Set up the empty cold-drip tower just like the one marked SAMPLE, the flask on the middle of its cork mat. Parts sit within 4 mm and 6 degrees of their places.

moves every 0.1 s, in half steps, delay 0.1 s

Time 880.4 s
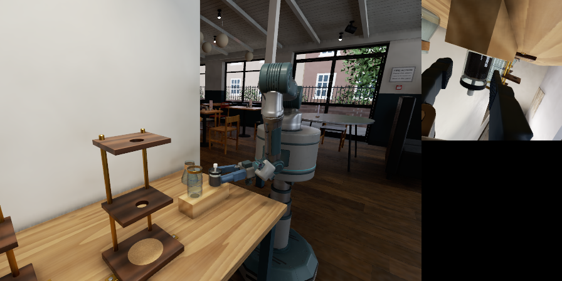C515 R510590437408514464537501407072e559490440

R473502492497500500492
R482500498
R488498504500500500500
R493498505
hold
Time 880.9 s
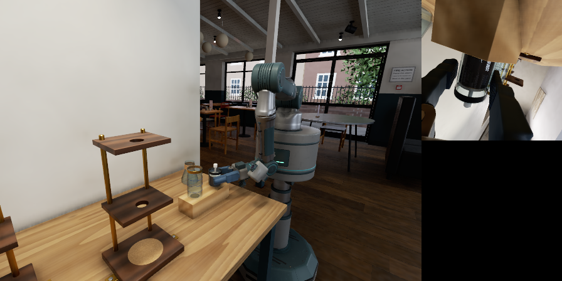C515 R503591436408514464536500407064e554489444

hold
R501498502500500500460
R501498502500500500460
R501498502500500500490
R501498502500500500490
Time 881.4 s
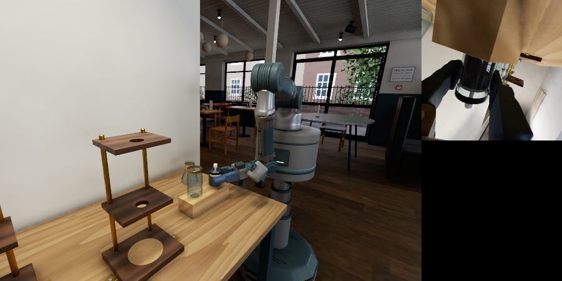C515 R503591436408514464536500407056e553489444

R501498502500500500490
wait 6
R504498502
hold
hold
hold
R501484502
R501468502
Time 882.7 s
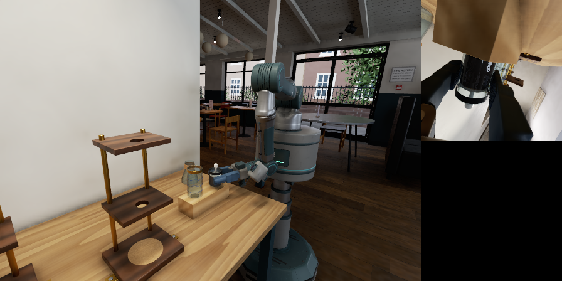C515 R503591436408514464536500407055e553489444

R501454502
R500450500
R500456493
R500466483
R500468466
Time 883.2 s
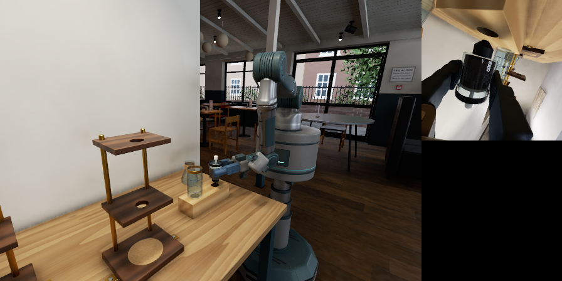C515 R503581435408514464537500407055e555479446

R502462447500498500500
R504452429
R505446416
R504444409
R499446408500496500500
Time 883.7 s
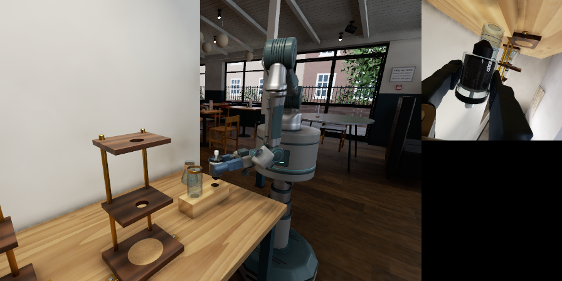C515 R504571420408514464537500407055e565467446

R482454412500492500500
R466462417500488500500
R450470418500486500500
R439476416500484500500
R436478416500486500500
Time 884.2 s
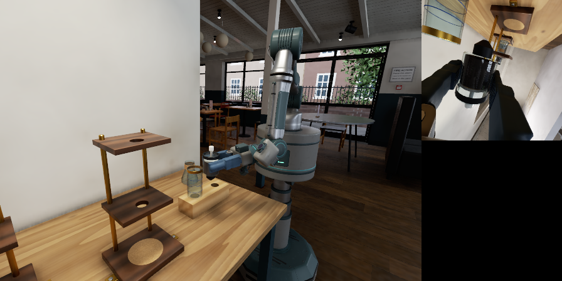C515 R497560396410514458543501410055e568460448

R437480417499488498500
R444480424499490498500
R451482434500492500500
R463486450
R474490467
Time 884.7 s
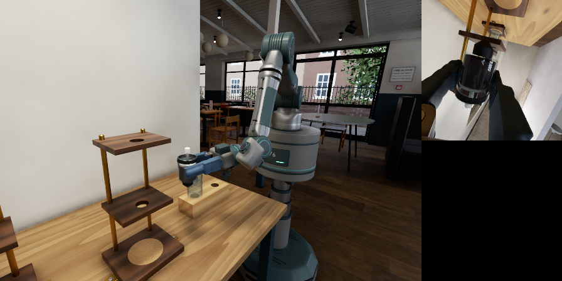C515 R482555374415514449551500414055e561464449

R487494485
hold
hold
hold
R500498503
hold
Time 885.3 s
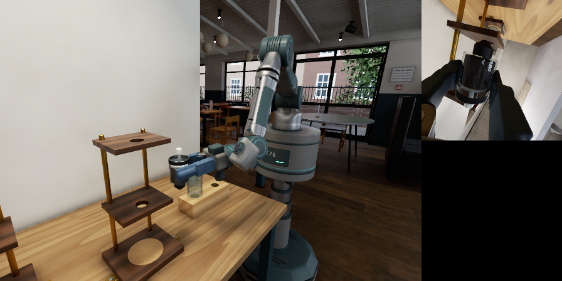C515 R478554369415514449552500414055e560466448

R500498503
R498496504
hold
hold
hold
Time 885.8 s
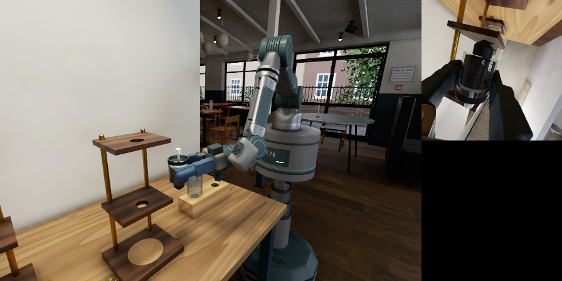C515 R477554369415514449552500414055e560466449

R485498493
R467498481
R449498470
R440498464
R436498462
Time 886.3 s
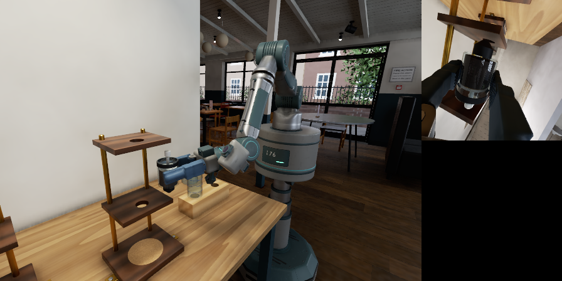C515 R469554364415514449551500414055e557470448

R439502465
R450508471
R466514480
R481520491
R493524497
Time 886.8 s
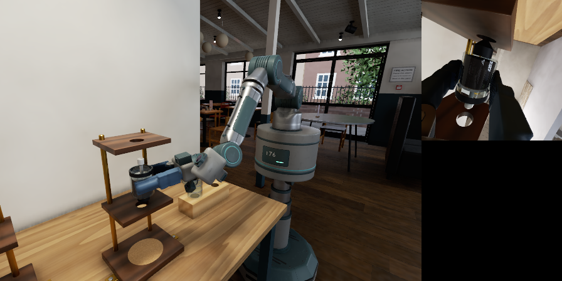C515 R456557356415514449551500414055e552482447

R501524502
R502520503
R501514502
R501510502
hold
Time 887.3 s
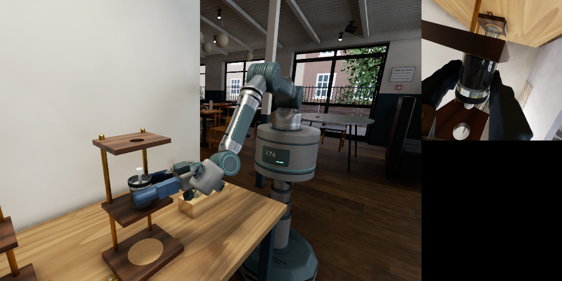C515 R455563356415514449552500414055e550488446

hold
R502500503500500500511
hold
hold
hold
hold
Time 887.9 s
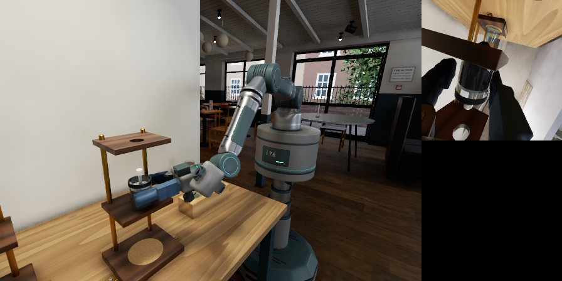C515 R456564356415514449552500414067e550490446

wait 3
R501496502
R501494502
hold
hold
R502498503
R505498504
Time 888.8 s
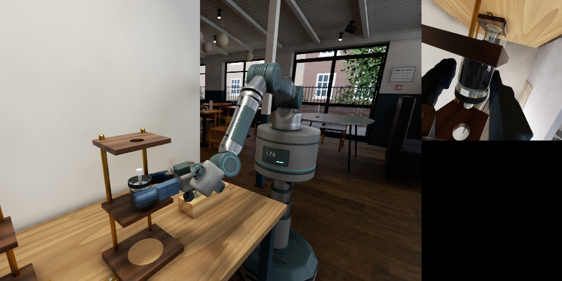C515 R456564356415514449552500414067e550489446

R515496507
R528496512
R545496522
R559496535500500500507
R573496544
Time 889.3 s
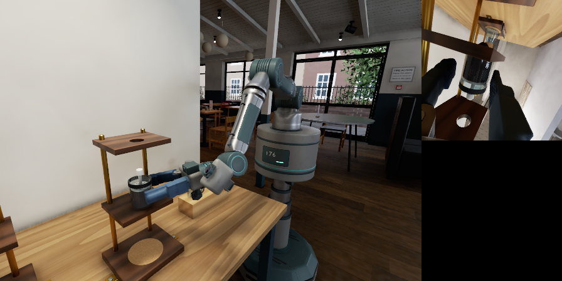C515 R463564359415514449552500414067e552485446

R582496550500504500500
R584500556500512500500
R584504561500518500500
R579508567500524500500
R575510572501526502500
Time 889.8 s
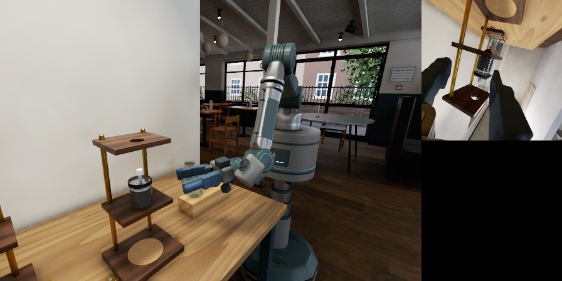C515 R484564373411514456544500410074e562473444

R570516578501526502500
R565520582500524500500
R553526585498522501500
R540532589498518501500
R522540590500514500500
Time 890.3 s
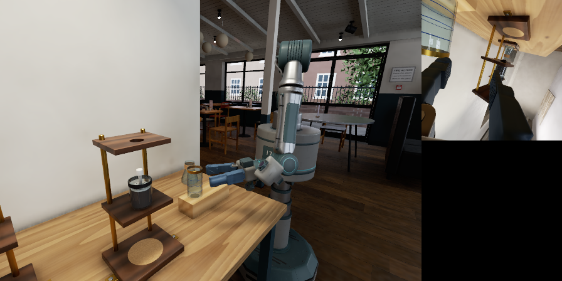C515 R501570394404514475526500403074e574471440

R501542585500510500500
R481542574
R470538562
R471528545
R477518531500502500500
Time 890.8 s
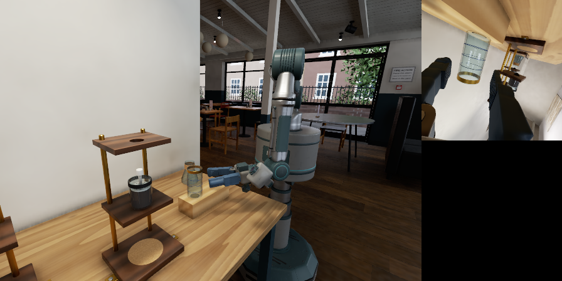C515 R498581412403514480521500402074e569478439

R487508516
hold
hold
hold
R483498497
R465502493
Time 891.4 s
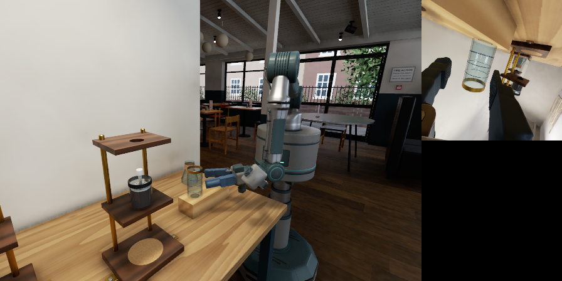C515 R496583415403514480520500402074e565480440

R454504491
R454502493
R461502496
R471502501500500500492
R482500503
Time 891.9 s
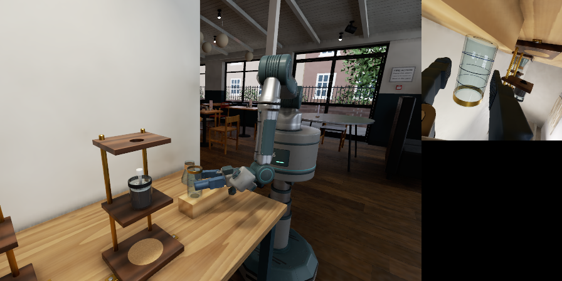C515 R485585413403514481520500402074e558483443

R489498505
hold
hold
hold
R501498502500500500460
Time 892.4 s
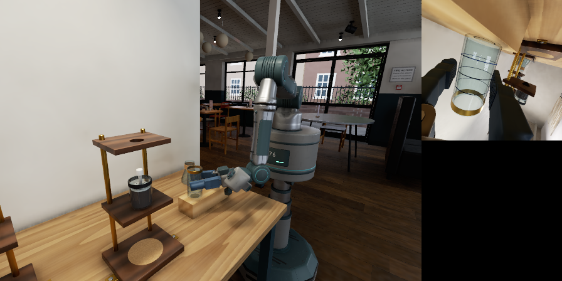C515 R482585413403514481520500402066e556483444

R501498502500500500460
R501498502500500500490
R501498502500500500490
R501498502500500500490
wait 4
R500484503
R500470503
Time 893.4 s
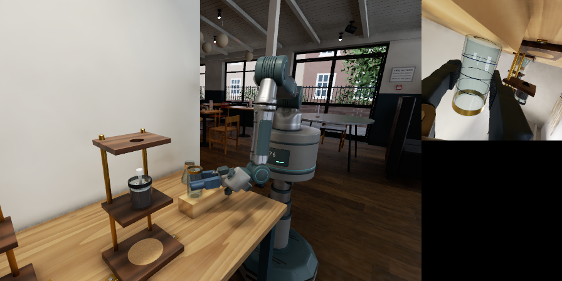C515 R482585413403514481520500402058e556483444

R501456502
R501450502
R501444502
R500440500
R499442496500498500500
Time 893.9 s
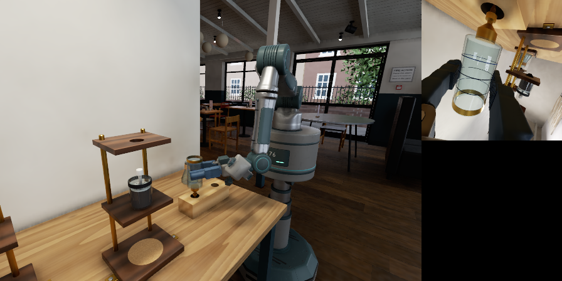C515 R482573413403514480520500402058e558474446

R496448488500494500500
R496440476501490502500
R492428464501488502500
R491412453500486500500
R489402446499484498500
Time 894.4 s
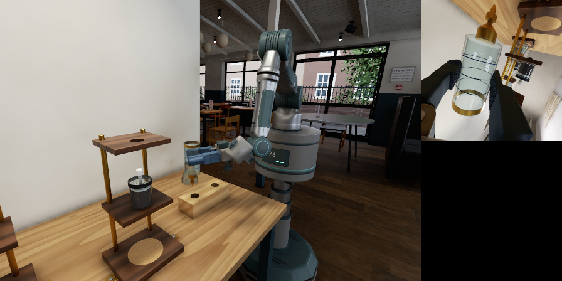C515 R481557407405514474527501404058e560461452

R491398445500482500500
R491398445500480500500
R488400445500480500500
R489398446500482500500
R491398445498482501500
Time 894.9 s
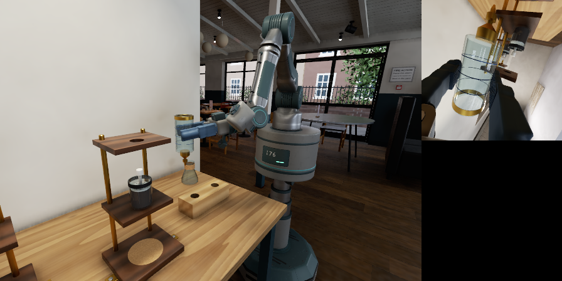C515 R478531392410514458542501409058e565444462

R491398445498480501500
R491400445500480500500
R493402449500478500500
R495414455500480500500
R494432463500482500500
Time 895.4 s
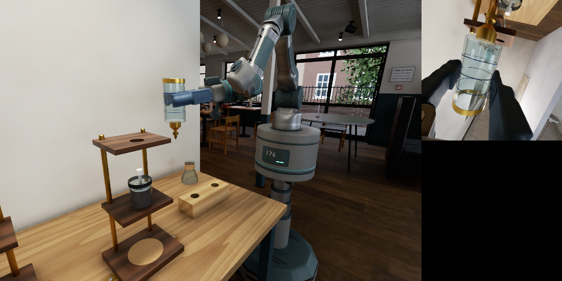C515 R475505377419514443558500418058e569434472

R491454467500484500500
R492474471500488500500
R496488483498492501500
hold
hold
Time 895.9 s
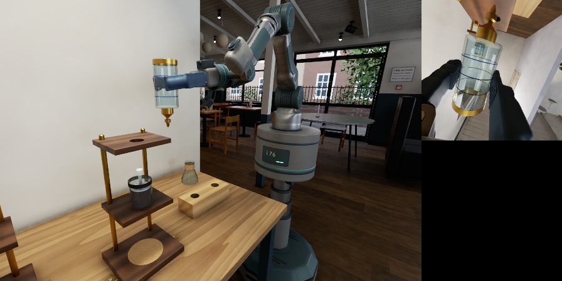C515 R473497369426514434566500425058e568432474

hold
R488500489
R472504478
R457508464
R451508458
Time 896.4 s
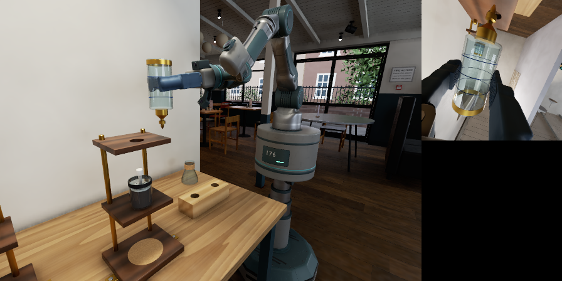C515 R469498366426514434566500425058e566435472

R450508457
R456508462
R470516475
R484524487
R495532496
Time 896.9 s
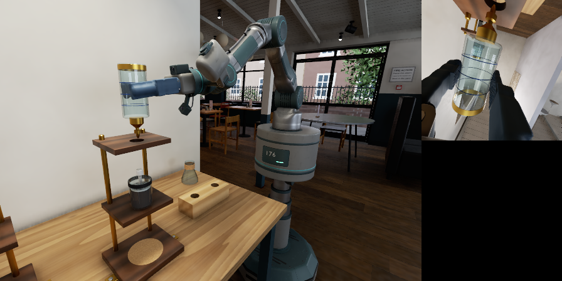C515 R458503356426514434566500425058e558446465

R500536500
R502538503
R502530503
R502524503
R501518502
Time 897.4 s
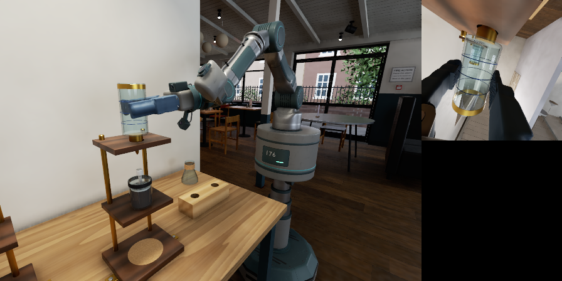C515 R457512356426513434566500425058e555451462

R500518500
R501508502
R502502503
hold
hold
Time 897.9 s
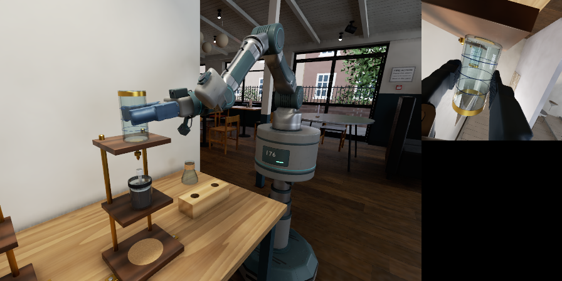C515 R457515356426513434566500425058e555453461

R501500502502500499511
hold
R501498502500500500500
hold
hold
hold
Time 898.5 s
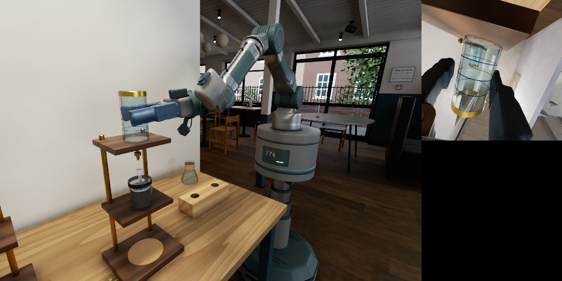C515 R457516355426514434566500425069e555454461

R517496510
R531498520
R542496532
R544496538500500500497
R536498538
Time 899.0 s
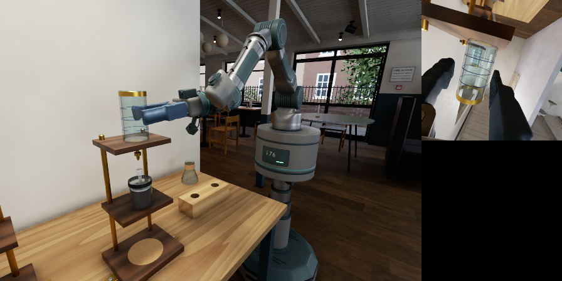C515 R464516360426514434567500425069e557449462

R525502536
R518508543
R517514559
R518518581
R518522595
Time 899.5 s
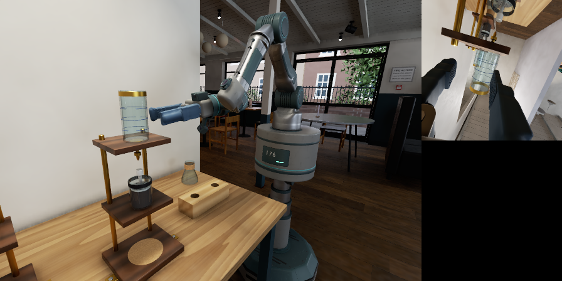C515 R470518373426514434567500425066e560442467

R520526601
R518532602
R514540600
R510546598
R506552596500502500500
